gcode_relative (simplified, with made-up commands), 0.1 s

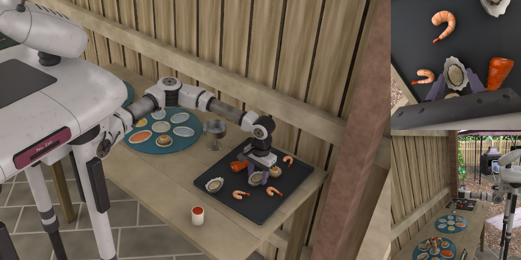R 664 -359 27, 1 0 -100, 11 99 0, 49. Base. Camera -340 -847 1051, 64 49 -60, 61 -79 0

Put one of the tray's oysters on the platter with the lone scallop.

G91 G1 X-0.1 Y-0.1 Z4.1 A0.0 B0.0 C0.0 S48.4
